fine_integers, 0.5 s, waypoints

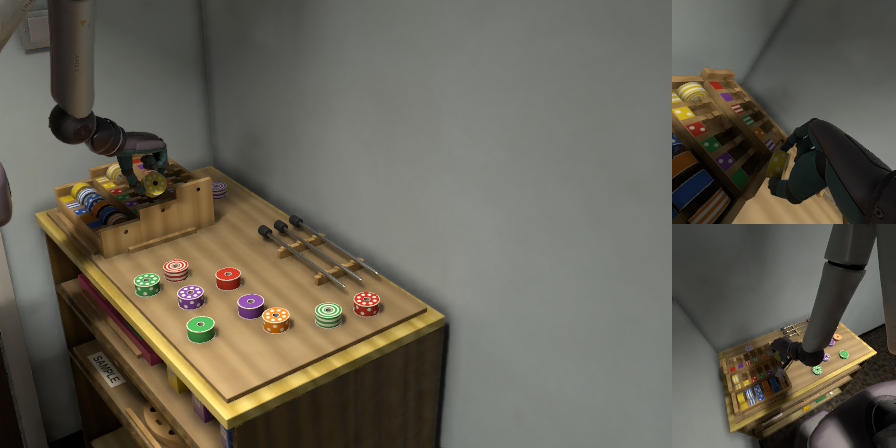R 453 114 148, 26 5 -96, 92 29 26, 27, tips 15 17 124, 15 73 125, 6 45 66, -10 42 58, -22 40 53. Base. Camera -114 -1224 784, 54 70 -46, 79 -61 0
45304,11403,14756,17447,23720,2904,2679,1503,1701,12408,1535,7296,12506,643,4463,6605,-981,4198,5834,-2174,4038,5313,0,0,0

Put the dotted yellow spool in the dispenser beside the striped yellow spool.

47021,28495,15892,19518,24266,7420,1134,1591,2370,12337,1596,6634,12389,646,4465,6595,-996,4130,5879,-2149,4039,5304,-4,-12,0
